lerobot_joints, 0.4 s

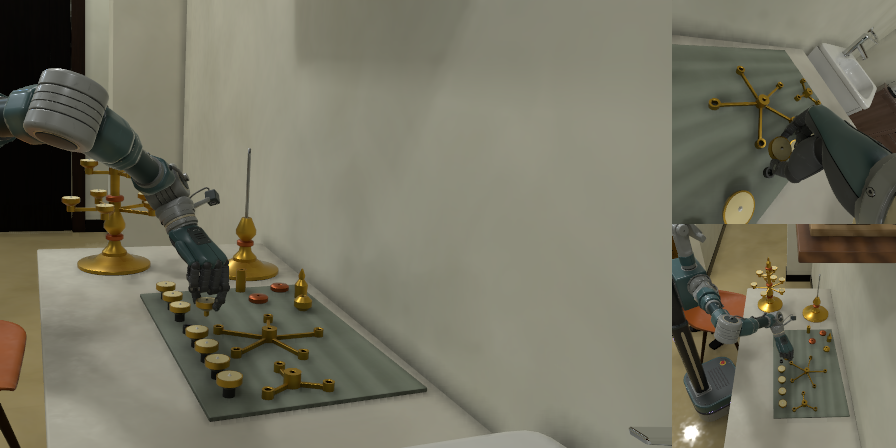R joints 36 103 -62 122 52 -82 126, 314 -519 74, 1 0 -100, -5 -100 0, 21, tips 15 20 124, 15 69 125, 7 44 64, -10 41 58, -21 40 52. Torso joints 632. Base. Camera -601 -1403 495, 81 55 -20, 57 -82 7
{"j1.pos": 36.1, "j2.pos": 103.3, "j3.pos": -62.2, "j4.pos": 121.8, "j5.pos": 52.1, "j6.pos": -82.1, "j7.pos": 126.0, "grip.pos": 22, "thumb_x.pos": 15.2, "thumb_y.pos": 20.3, "thumb_z.pos": 124.1, "index_x.pos": 15.2, "index_y.pos": 69.5, "index_z.pos": 125.1, "middle_x.pos": 6.8, "middle_y.pos": 43.9, "middle_z.pos": 64.4, "ring_x.pos": -9.5, "ring_y.pos": 40.6, "ring_z.pos": 57.9, "little_x.pos": -21.4, "little_y.pos": 40.5, "little_z.pos": 52.4, "t1.pos": 632.2, "forward.pos": 0.0, "left.pos": 0.0, "turn_left.pos": 0.0}

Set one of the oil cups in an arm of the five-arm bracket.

{"j1.pos": 36.0, "j2.pos": 102.5, "j3.pos": -61.9, "j4.pos": 119.1, "j5.pos": 52.1, "j6.pos": -81.1, "j7.pos": 124.2, "grip.pos": 7, "thumb_x.pos": 16.0, "thumb_y.pos": 34.2, "thumb_z.pos": 121.3, "index_x.pos": 16.8, "index_y.pos": 55.5, "index_z.pos": 121.4, "middle_x.pos": 6.8, "middle_y.pos": 44.9, "middle_z.pos": 62.6, "ring_x.pos": -10.2, "ring_y.pos": 43.2, "ring_z.pos": 55.6, "little_x.pos": -21.5, "little_y.pos": 41.8, "little_z.pos": 51.1, "t1.pos": 632.2, "forward.pos": 0.0, "left.pos": 0.0, "turn_left.pos": 0.0}
